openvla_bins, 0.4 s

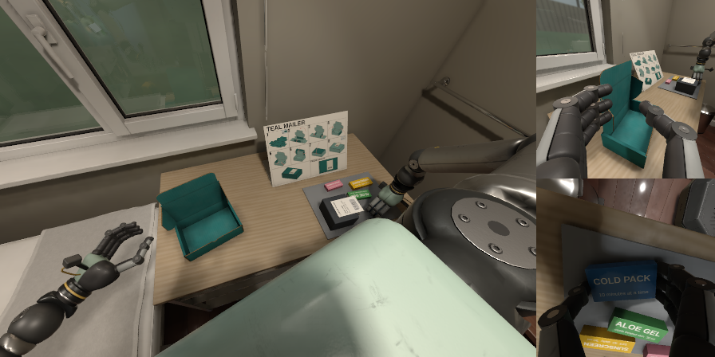R 500 131 848, 0 61 79, -82 45 -35, 90, tips 0 -58 145, 23 49 146, 0 49 146, -23 49 147. L -363 163 535, 54 -61 58, 84 47 -27, 38, tips 0 29 145, 23 -28 147, 0 -27 146, -23 -27 147. Base. Head -30 52. Camera 779, 0 -61 -79

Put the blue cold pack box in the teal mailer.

112 88 74 128 128 128 151 128 128 128 128 128 128 128 128 128 128 128 128 128 128 128 128 128 128 77 128 128 128 128 128 128 128 128 128 128 128 128 128 128 128 128 128
